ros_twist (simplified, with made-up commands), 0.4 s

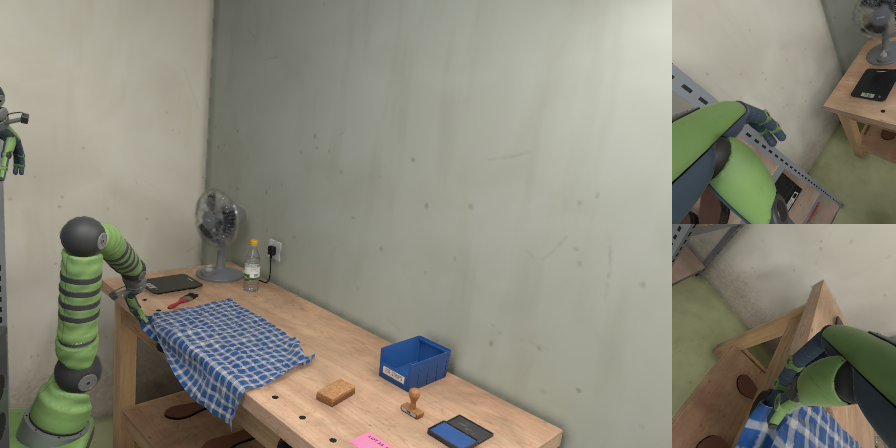R 440 -359 22, 16 -39 -91, 87 50 -6, 0, tips 15 28 147, 22 43 143, 7 43 144. L 361 20 508, 0 0 -100, -100 0 0, 118, tips 15 27 141, 23 -110 144, 6 -110 144. Camera -1447 -578 816, 95 -21 -21, -19 -98 10

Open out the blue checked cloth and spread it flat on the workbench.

right_twist: {linear: {x: 0.001, y: 0.001, z: 0.001}, angular: {x: 0.00, y: 0.00, z: 0.00}}
right_gripper: {position: 0.000}
right_thumb: {thumb_x: 0.000, thumb_y: 0.000, thumb_z: 0.000}
right_index: {index_x: 0.000, index_y: 0.000, index_z: 0.000}
right_middle: {middle_x: 0.000, middle_y: 0.000, middle_z: 0.000}
left_twist: {linear: {x: 0.000, y: 0.000, z: 0.000}, angular: {x: 0.00, y: 0.00, z: 0.00}}
left_gripper: {position: 0.118}
left_thumb: {thumb_x: 0.000, thumb_y: 0.000, thumb_z: 0.000}
left_index: {index_x: 0.000, index_y: 0.000, index_z: 0.000}
left_middle: {middle_x: 0.000, middle_y: 0.000, middle_z: 0.000}
